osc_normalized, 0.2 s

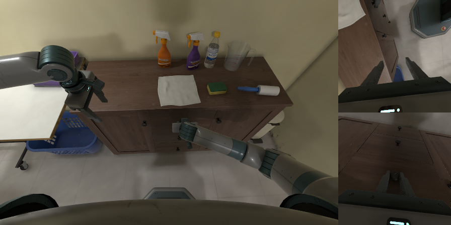R 573 -77 658, 61 3 -79, -4 100 0, 34. L 477 282 941, 14 -1 -99, -99 9 -14, 80. Base. Head 0 56. Camera 127 2 1445, 56 0 -83, 0 -100 0

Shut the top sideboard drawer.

[0.016, 0.001, 0.001, 0.000, 0.000, 0.000, 1.00, 0.000, 0.000, 0.000, 0.000, 0.000, 0.000, -0.25, 0.000, 0.000, 0.000, 0.000, 0.000]
